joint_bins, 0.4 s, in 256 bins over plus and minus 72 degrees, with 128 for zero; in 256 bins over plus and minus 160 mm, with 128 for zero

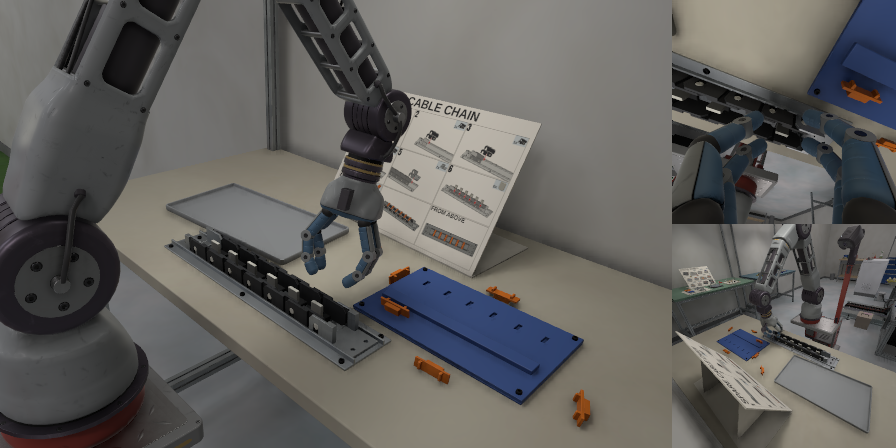R joints 5 25 118 -2 56 63, 684 -46 915, -32 0 -95, 38 -92 -12, 43, tips 18 -30 146, 18 29 146, -18 29 147, -18 -29 147. Torso joints 378. Base. Camera 154 -574 1341, 64 64 -42, 71 -70 3

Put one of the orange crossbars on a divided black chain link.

125 134 114 129 120 70 133 128 122 128 128 134 128 128 133 128 128 123 128 128 128 128 128
